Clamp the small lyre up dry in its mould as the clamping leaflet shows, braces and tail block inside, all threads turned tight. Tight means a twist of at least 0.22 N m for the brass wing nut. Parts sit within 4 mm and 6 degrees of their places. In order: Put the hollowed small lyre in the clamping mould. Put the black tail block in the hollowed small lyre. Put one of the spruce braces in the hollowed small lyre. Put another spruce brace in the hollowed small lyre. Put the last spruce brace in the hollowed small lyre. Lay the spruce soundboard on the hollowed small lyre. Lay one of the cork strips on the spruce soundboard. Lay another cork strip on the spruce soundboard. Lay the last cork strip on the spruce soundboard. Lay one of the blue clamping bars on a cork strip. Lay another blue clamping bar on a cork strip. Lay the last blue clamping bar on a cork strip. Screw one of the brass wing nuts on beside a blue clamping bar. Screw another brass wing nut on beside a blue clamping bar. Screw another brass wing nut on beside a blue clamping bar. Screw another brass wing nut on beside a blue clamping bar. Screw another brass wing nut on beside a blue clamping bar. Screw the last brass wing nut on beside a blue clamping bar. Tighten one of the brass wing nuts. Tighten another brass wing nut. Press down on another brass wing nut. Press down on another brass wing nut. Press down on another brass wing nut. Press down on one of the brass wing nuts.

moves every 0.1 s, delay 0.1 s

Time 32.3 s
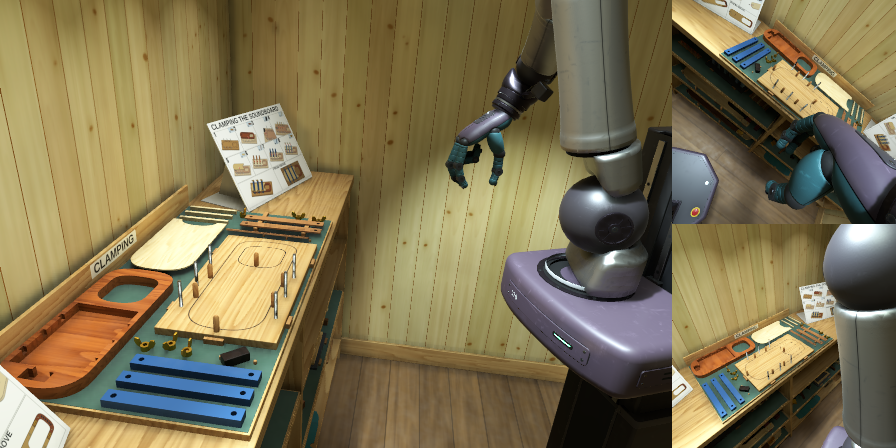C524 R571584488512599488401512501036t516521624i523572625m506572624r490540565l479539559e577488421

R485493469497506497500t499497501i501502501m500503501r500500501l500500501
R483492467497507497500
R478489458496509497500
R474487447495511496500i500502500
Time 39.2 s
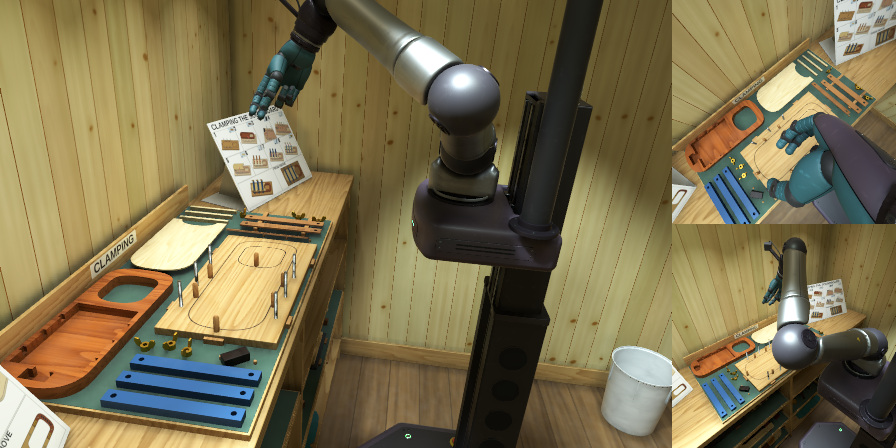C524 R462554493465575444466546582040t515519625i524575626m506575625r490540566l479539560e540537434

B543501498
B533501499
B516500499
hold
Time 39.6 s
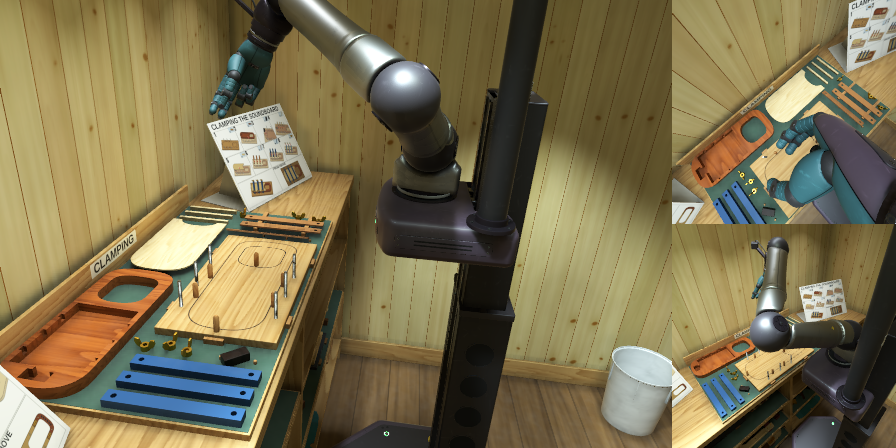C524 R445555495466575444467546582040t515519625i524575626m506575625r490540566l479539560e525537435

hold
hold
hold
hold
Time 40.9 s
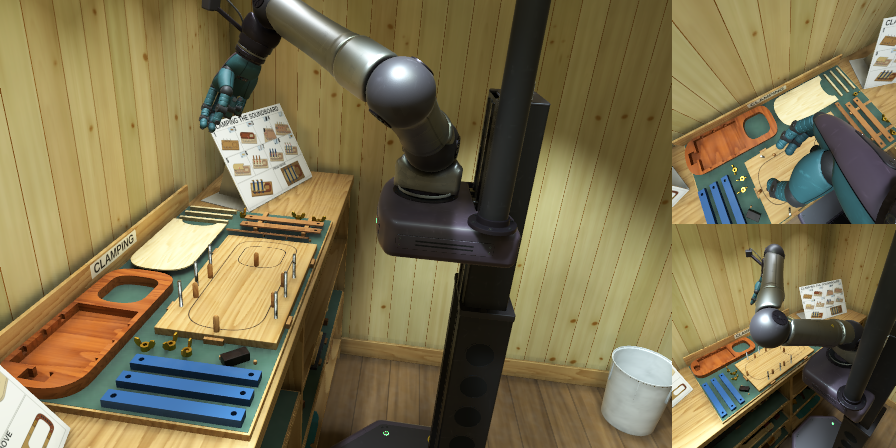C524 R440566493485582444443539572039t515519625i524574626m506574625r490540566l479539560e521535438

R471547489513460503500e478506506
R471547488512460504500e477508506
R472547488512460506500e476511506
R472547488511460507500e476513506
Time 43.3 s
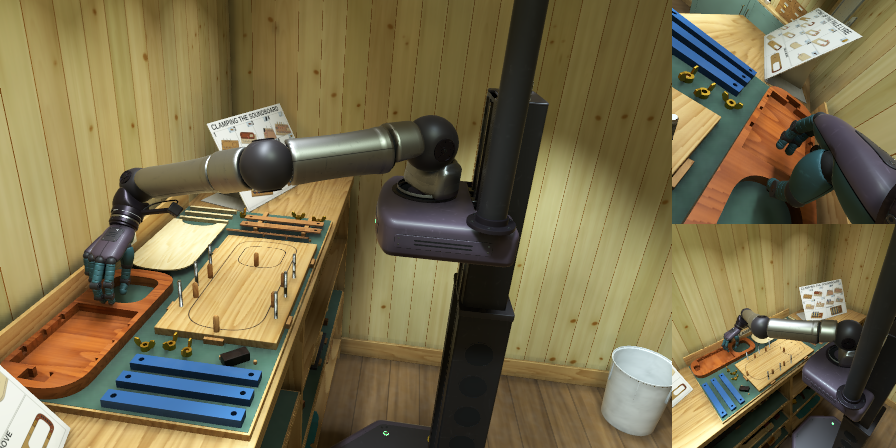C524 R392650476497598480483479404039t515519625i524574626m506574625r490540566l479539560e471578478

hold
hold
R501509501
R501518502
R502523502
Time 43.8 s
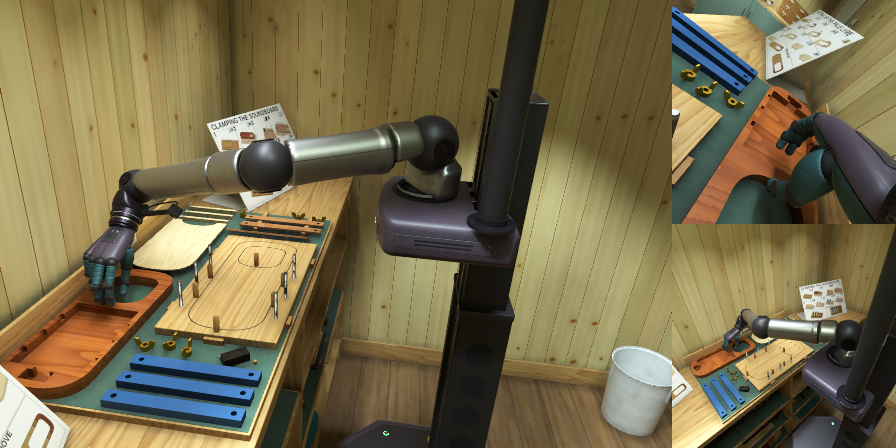C524 R392651476497598480483479404039t515519625i524574626m506574625r490540566l479539560e471579478

R501520502
R501513502
hold
hold
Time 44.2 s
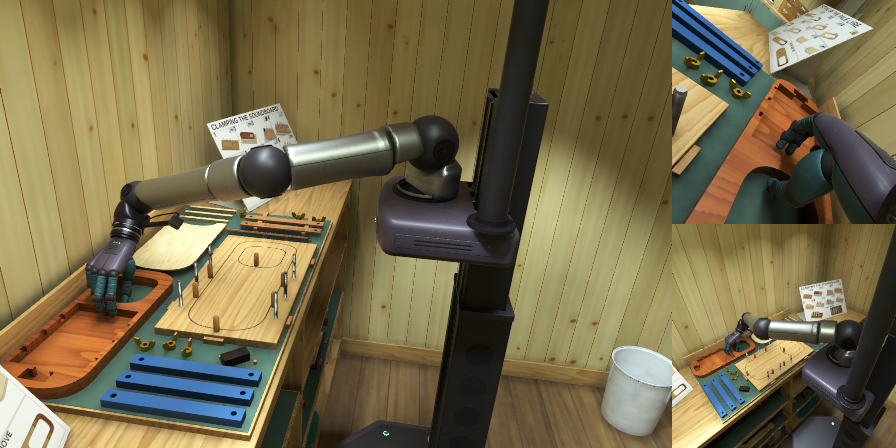C524 R392657476497598480483479404039t515519625i524574626m506574625r490540566l479539560e470582480

Rt500507500i500493500m500494500
Rt500513500i500487500m500488500
Ri500487500m500488500
Rt500506500i500493500m500495500
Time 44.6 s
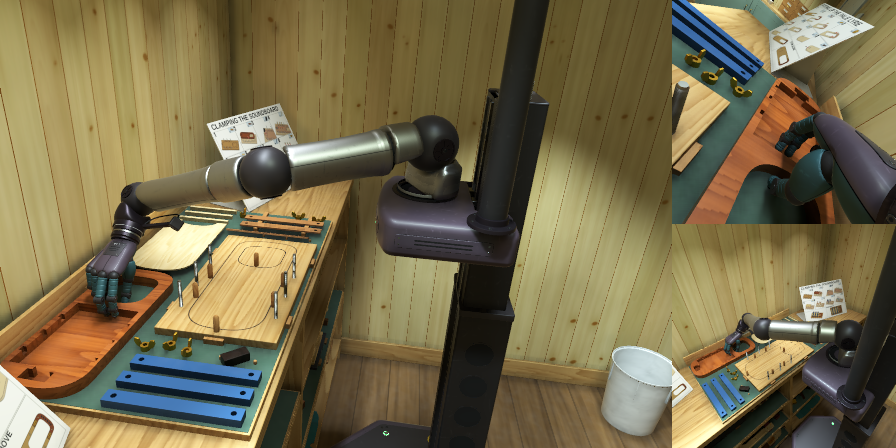C524 R392658476497598480483479404022t515528625i524565626m506565626r490540566l479539560e470582480

Rt500501499m500497499
Rt502518494i498490496m500492496r500500498l500500499
Rt504533486i497483493m499485493r500500497l501500497
Rt506543478i496477490m499480490
Rr500500497l501501497
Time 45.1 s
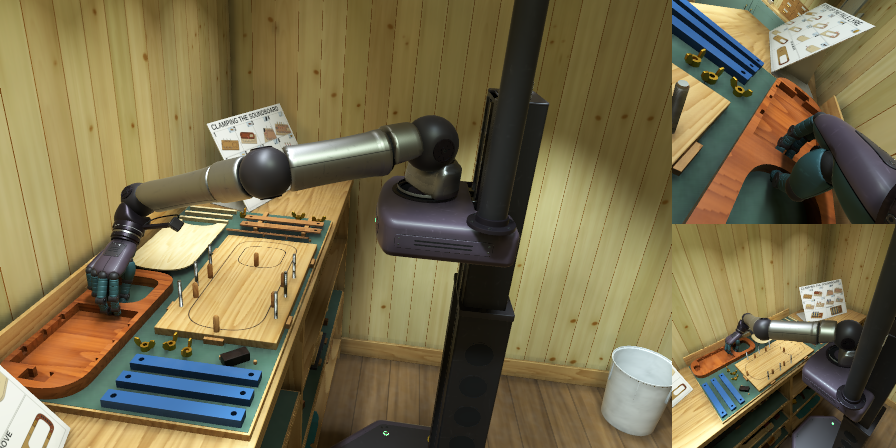C524 R392658476497598480483479404015t515531624i524561626m506562625r490540564l479539557e470582480

Rm499480490r500500497l501500497
Rr500500497
Rt505538481i495478491m500481491r500500497l500500498
Rt505536482i495480491m505482491r500500497l500500498
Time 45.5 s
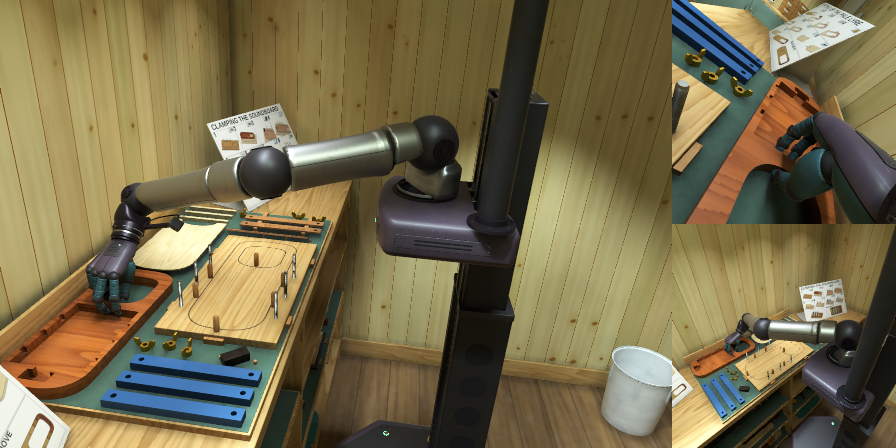C524 R392658476497598480483480404015t514531624i524561626m500561625r490540560l479539554e470582480

Rt505535484i496480492m505483492l500500498
Rt504533485i498480492m503483492r500501498l500501498
Rt503531486i498481492m500484492
Rt503530487i497482493m500485493
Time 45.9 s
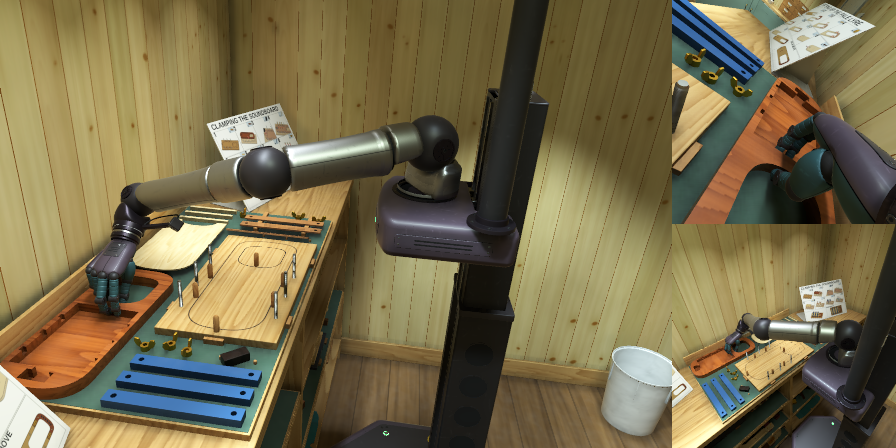C524 R392658476497598480483480404015t515531624i524561626m506562625r490540558l479540552e470582480

R502498500t502529488i496483493m500486493r499501499l500501499
Rt502528489
Rr500501499l500501499
Rt502528489i497484494m499487494r500502499
hold
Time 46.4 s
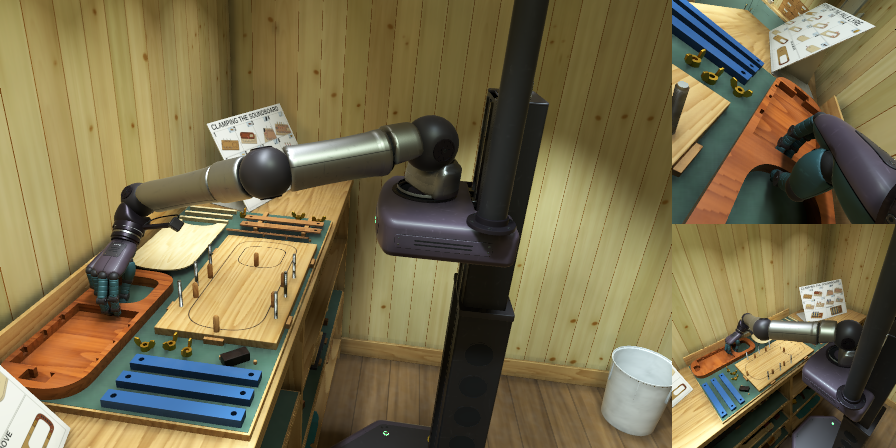C524 R393658476497598480483480404016t515531624i523561626m507562625r490543556l478542551e470582480

Rt503530488i497483494m498486494
hold
Rt503531487i497482493m499485493
R501496501
R501494501
R501490501t503530488i498483493m499486493
R501487501
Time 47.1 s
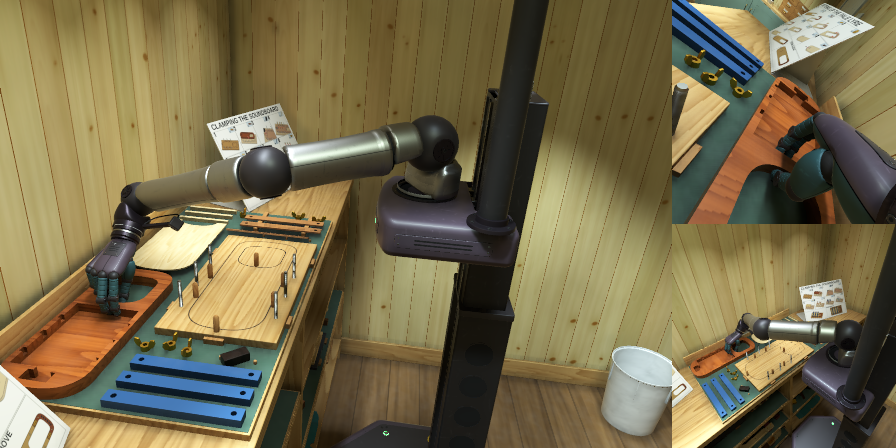C524 R392657476497598480483480404016t514531624i523561626m507562625r490543556l478542551e470581480

R501483501e501495497
R501478501t503529489
R502475501499500501500
R501473501
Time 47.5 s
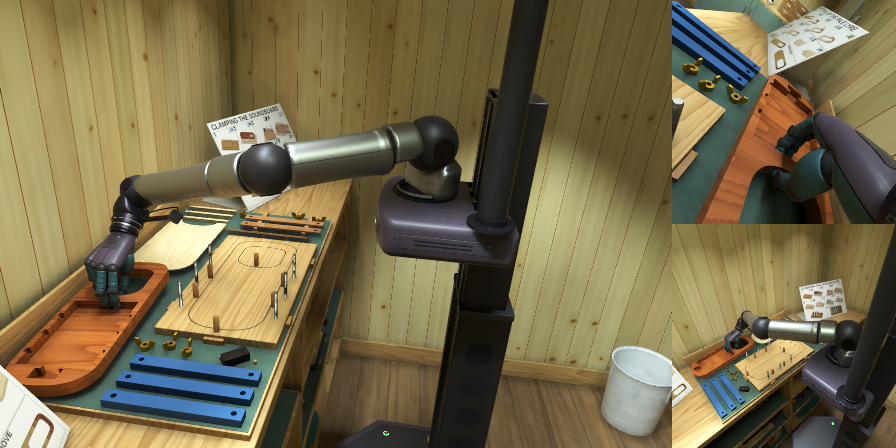C524 R392651476496598480483480404016t513530624i524560625m507562626r490543556l478542551e471579478

R502478501t505529488i497485494
R501485500
hold
Rt506531487i497484494m498484492
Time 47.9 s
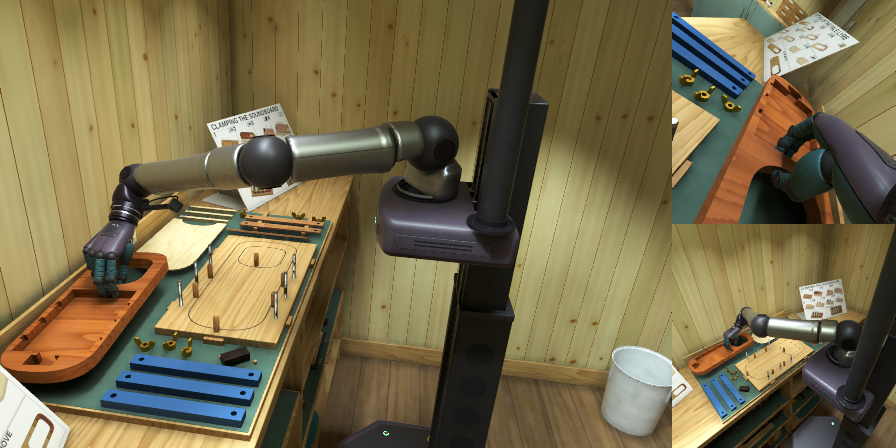C524 R393646476496598480483479404016t514531624i524561626m507562626r490543556l478542551e471576477

R501497501
Rt506532486i497483493
hold
R503490502
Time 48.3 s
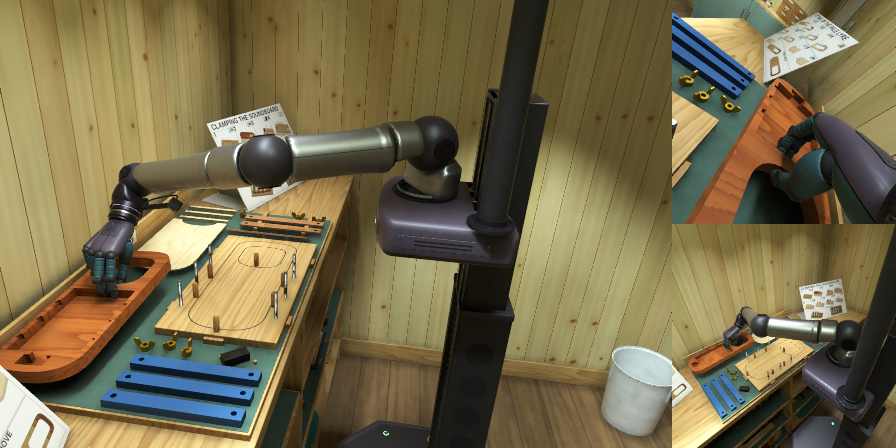C524 R392646476496598480483479404016t515531624i523562626m506562626r490543556l478542551e471576477

R505478503t504532486i497481492m499483491
R514468510498500501500e506483489
R528466521498500502500
R542472532497501503500
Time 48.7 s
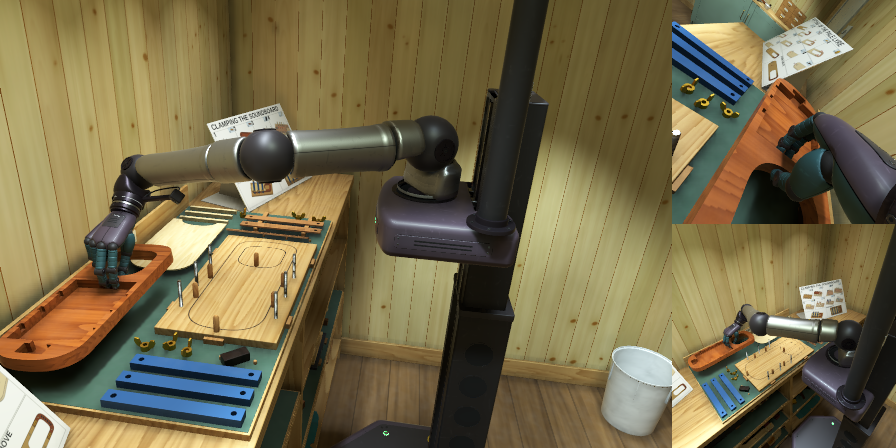C524 R396639478495598479483478404016t515531624i523562626m507562626r490543556l478542551e472571474

R552479539497501503500e510477484
R557484542496501503500e507466494
R560488544e503456506
R561490544496500502500e501447517
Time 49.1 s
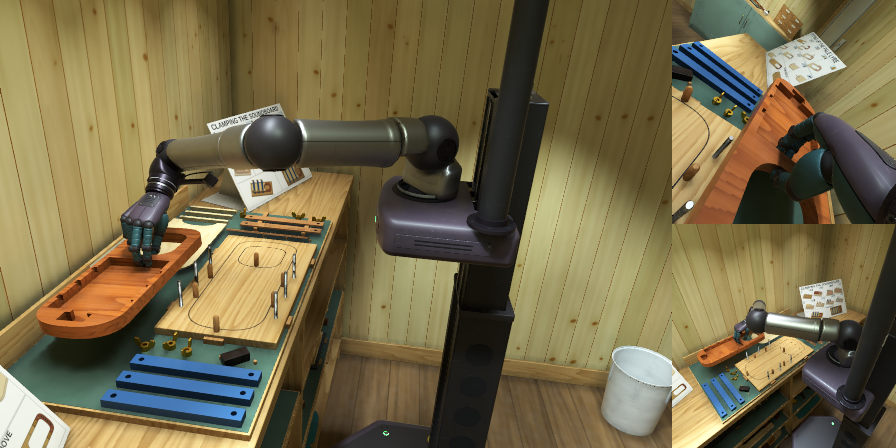C524 R412633490491597476482475405016t515531624i523562626m507562626r490543556l478542551e475561470

R561492544496500502500e499446527
R561492544496500502500e499446535
R561492544497500502500e499447543
R561492544497500502500e501447550
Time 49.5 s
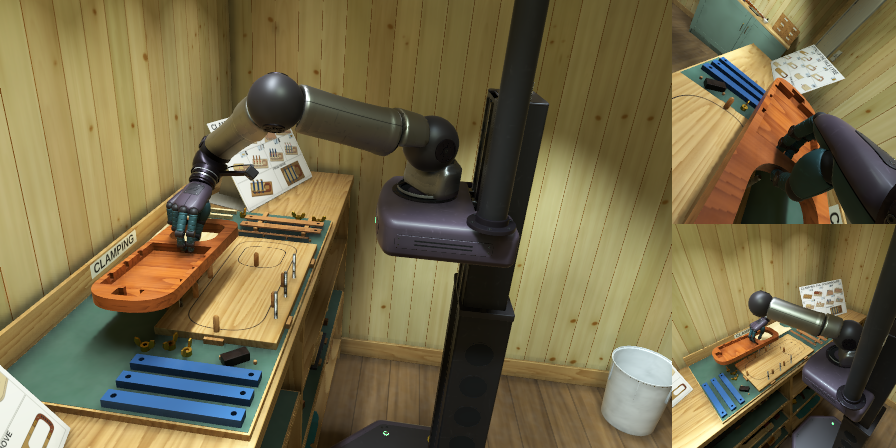C524 R431631503488596473482471406016t515531624i523562626m507562626r490543556l478542551e475544479

R561492544497500502500e502450557
R561495544497499502500e502459559
R559499543497499502500e502469560
R551507537497499502500e500482555
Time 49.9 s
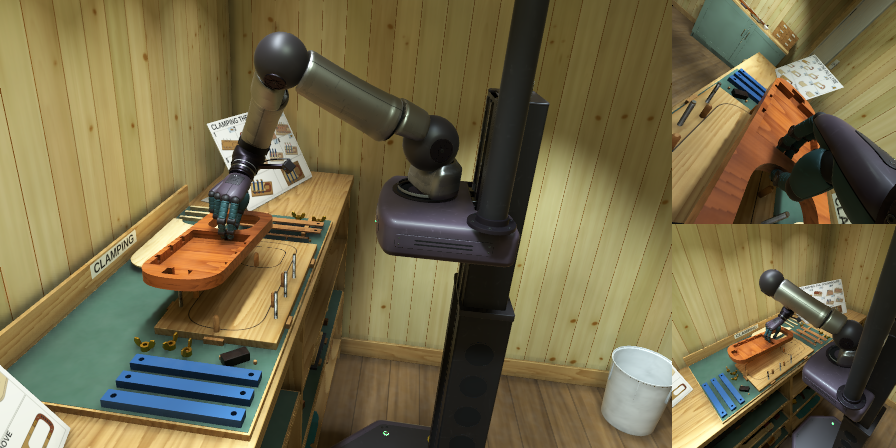C524 R449630516486594470483468407016t515531624i523562626m507562626r490543556l478542551e476530496

R539515528497500502500e498492549
R527522519e503488563
R517525512e511483574
R509526507e516483577
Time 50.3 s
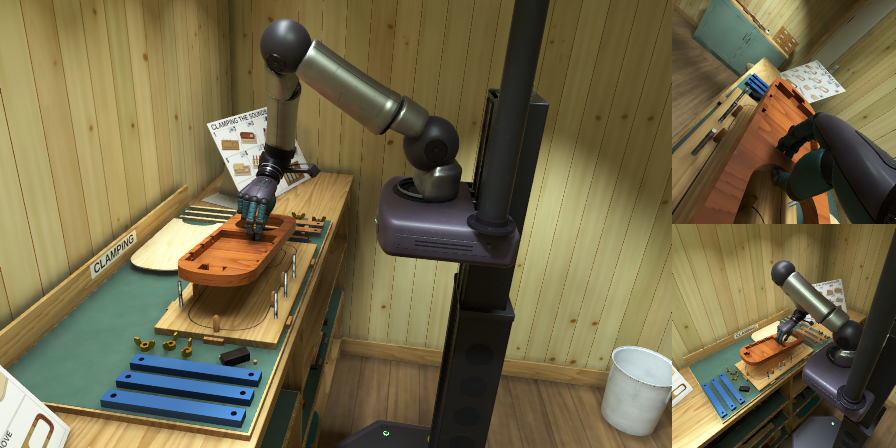C524 R460636522484594468483466408016t515531624i523561626m507562626r490543556l478542551e477526515

R504519504e514490559
R501511501i498482493m498482490e509496535
hold
hold
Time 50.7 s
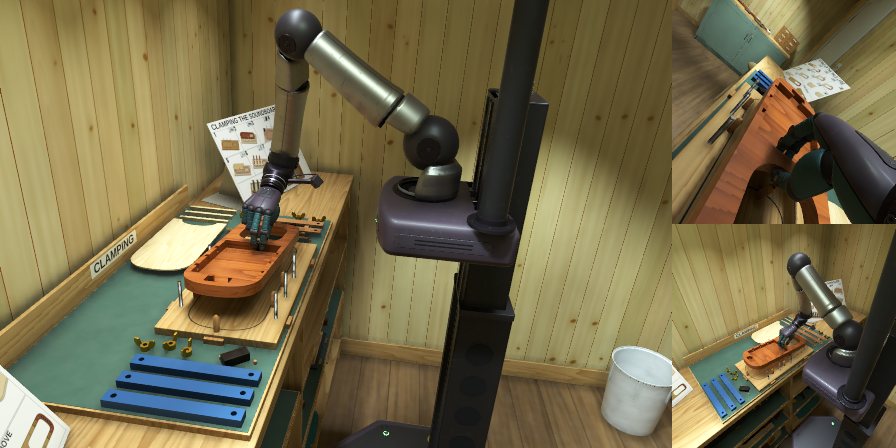C524 R461641523484594468483466408016t515531624i524561626m504562625r490543556l478542551e481524529

hold
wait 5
R501499500
Rt503533486i496481493m502483491
hold
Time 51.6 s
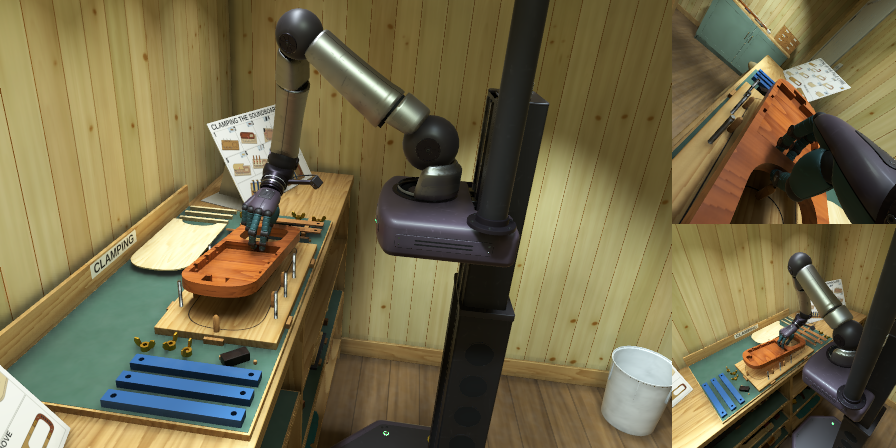C524 R461642523484594468483466407016t515531624i524561626m504562625r490543556l478542551e481524530

hold
R501500500499499501500t502532487e502499508
R501501500499498502500e505498515
R501503500499497502500t502530488i498482493m499484492e508498525
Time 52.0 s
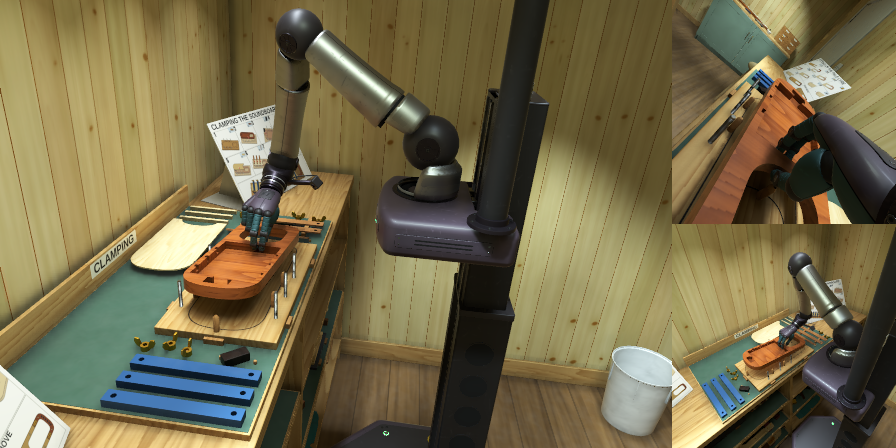C524 R460642523484593468484466407016t514531624i523561626m506562625r490543556l478542551e482524531

R500504501499496502500e511498530
R500504501500496502500t503529489i498484494e510500527
R499504501500496502500i497485494m500485492e507501521
R500504500t504528489e504502515
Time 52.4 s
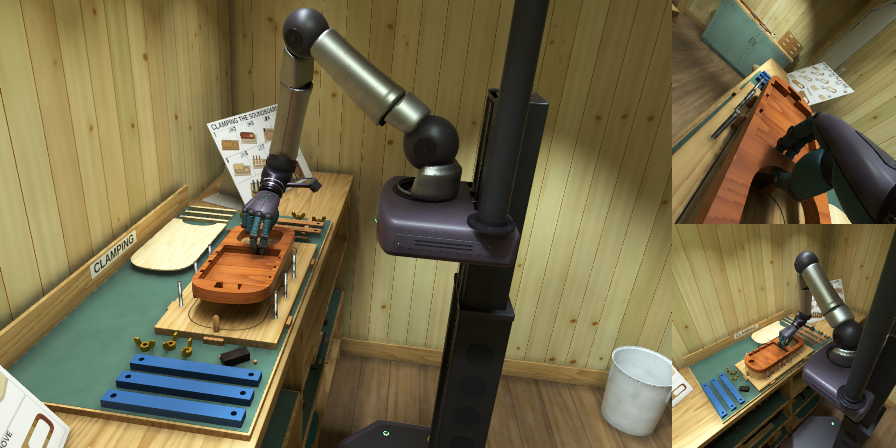C524 R460644523484593468489466407016t513530624i524560626m505562625r490543556l478542551e485523539

R500505499i497486494e502504513
R501506500t504527490e502505512
R501506500t504529489i497485494e502505511
R501506500t504531487i497484493m500483491e501505509
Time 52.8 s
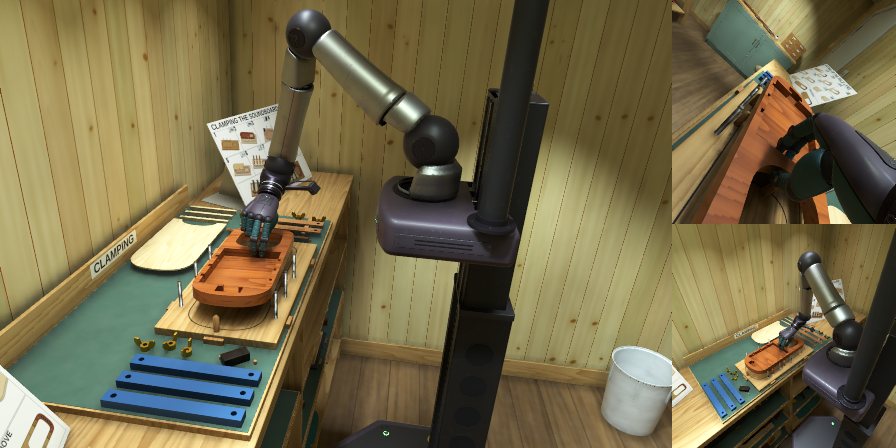C524 R460646523484593467490466407016t515530624i524561626m505562625r490543556l478542551e486525543

R501506500501500501500t503532487i497482493e500504507
R501505500t503533486m500483491e500502504
R501504500502500500500t503534485i497480492m500482490e500501502
R501503500501500500500e500501501
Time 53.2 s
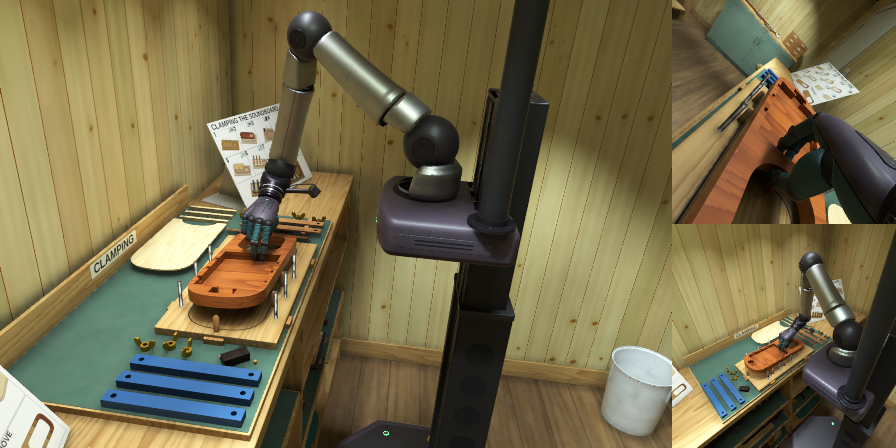C524 R460648523483594469490467406016t516531624i523561626m506561625r490543556l478542551e486526544

R501501500t502534485e500500501
Ri497481492e500500501
hold
Rt501533486m497483491
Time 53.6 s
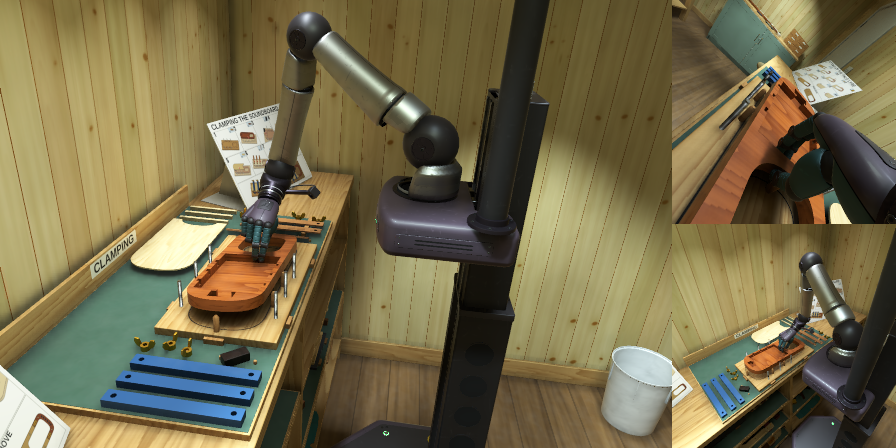C524 R460649523484594470490468406016t516531624i523561626m508561625r490543556l478542551e486526545

hold
R501499500e502500505
R503504499502500502500e516499527
R502505499504500506500e530499548
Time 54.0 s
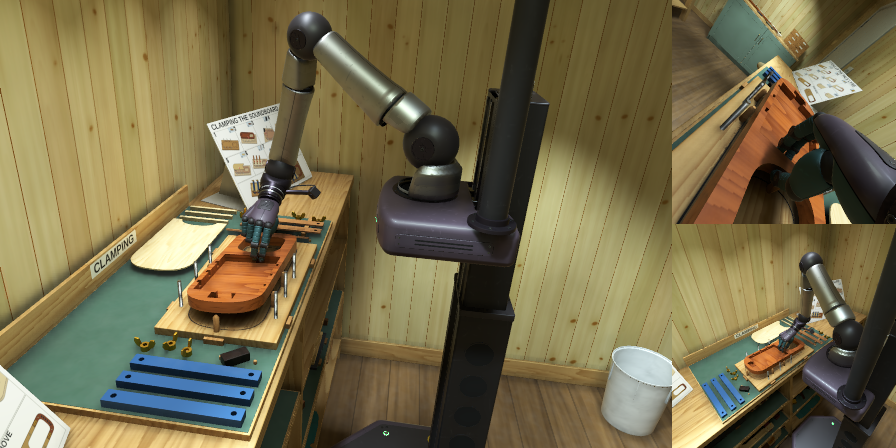C524 R460649523484594470490468406016t515531624i522561626m506561625r490543556l478542551e487525546

R501506500505500506500e531499548
R500504500505500505500e523500533
R500504499504500502500e512502518
R499505499504500501500e507503511
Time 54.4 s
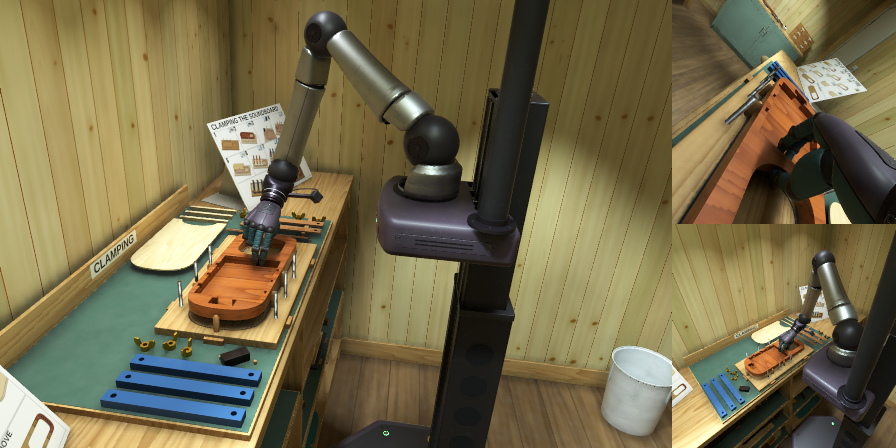C524 R460651523479595476491473404016t515531624i522561626m506561625r490543556l478542551e495525558

R500505499503500500500e505503509
R500504500e504504508
R500503500e504504509
R500502500501500500500t501525491i499486495m500487494e504504509
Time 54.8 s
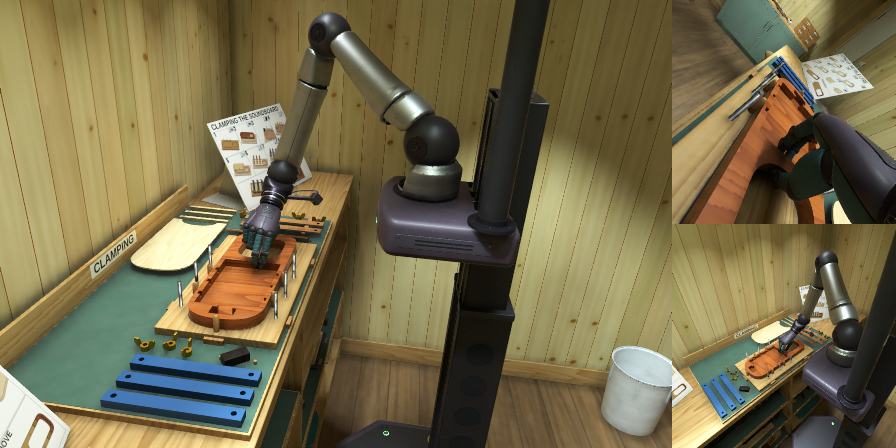C524 R460653523479595479491476403016t515531624i522561626m506561625r490543556l478542551e497526561

Rt500509498i500495499m500495498
Rt500499500i500501500m500501500
R500501500t499497500i499503500m499503500
Rt499495500i499505500m499505500
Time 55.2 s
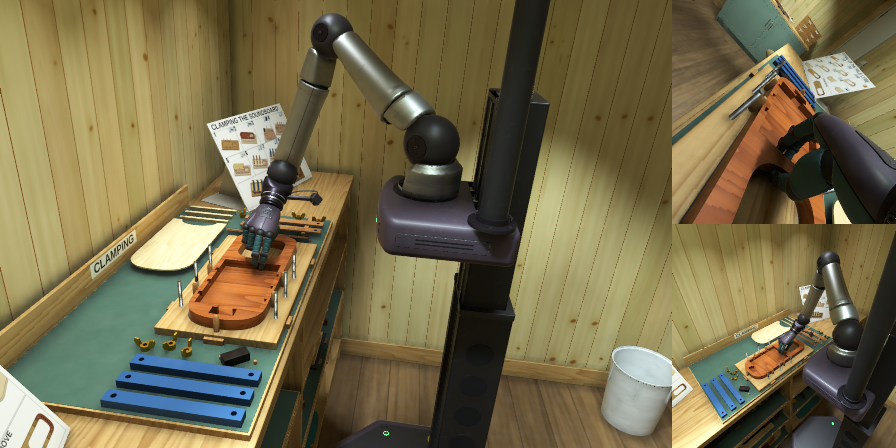C524 R460653523479596479491477403020t516529624i523563626m506564625r490543556l478542551e498526562

Rt499492500i500508500m500508500r500500503l500499504
Rm500506500r500499504l500499503
Rt498492500i501503500m501503500r500498507l501498506
Rr500499504l500499503
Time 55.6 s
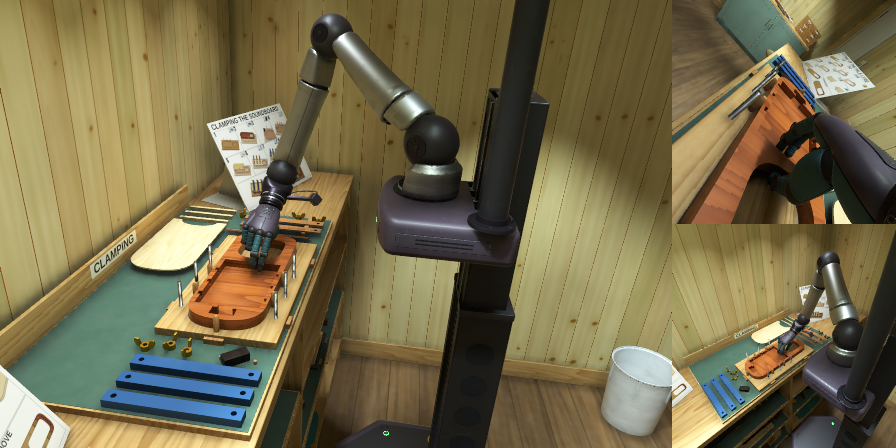C524 R460653523479596479491477403030t516525624i523571626m506571625r490541560l478540555e498527562

Rt498493501r500501503l500500503
Rr500500502l500500502
Rt498494501r500500502
Rt498494501
Rr500499501l501500501
Rt498494501r500499501
hold
